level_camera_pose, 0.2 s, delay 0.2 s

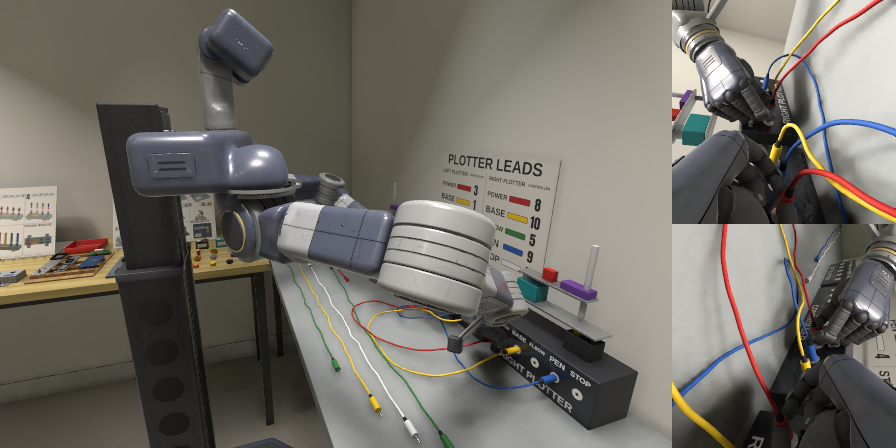R 334 440 637, 58 80 18, -32 2 95, 1, tips 18 35 106, 18 57 108, 6 45 63, -10 43 56, -22 42 51. L 291 439 784, 64 76 4, -26 17 95, 1, tips 19 -34 107, 19 -56 107, 6 -45 63, -10 -43 56, -22 -42 51. Base. Camera 486, 0 27 96, 100 1 0
R584610409558580518468502595001t500500500i500500500m500500500r500500500l500500500 L573610446564576504474517595001t500500500i500500500m500500500r500500500l500500500 B500500500

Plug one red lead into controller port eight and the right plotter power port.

R585610409558579517468503595000t502520487i504481487r500499500l501500500 L574610447564577504474517595000t501480487i504518488m500499499
